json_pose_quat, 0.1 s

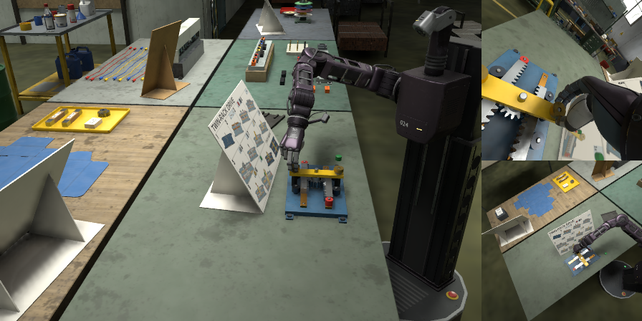R 599 -57 87, 0 1 -100, 84 54 0, 19, tips 3 24 103, 20 54 105, 5 56 105, -8 35 47, -18 35 43. Base. Camera 1407 856 739, -49 -74 -46, -83 56 -2
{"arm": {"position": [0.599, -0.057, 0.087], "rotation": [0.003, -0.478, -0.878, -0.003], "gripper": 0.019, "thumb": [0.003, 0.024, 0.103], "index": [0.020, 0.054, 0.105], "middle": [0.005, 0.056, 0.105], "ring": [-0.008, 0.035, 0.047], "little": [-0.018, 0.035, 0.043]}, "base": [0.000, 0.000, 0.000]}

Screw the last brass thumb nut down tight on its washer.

{"arm": {"position": [0.598, -0.058, 0.088], "rotation": [0.003, -0.484, -0.875, -0.002], "gripper": 0.005, "thumb": [0.002, 0.024, 0.103], "index": [0.021, 0.054, 0.105], "middle": [0.005, 0.055, 0.105], "ring": [-0.009, 0.036, 0.047], "little": [-0.017, 0.034, 0.043]}}
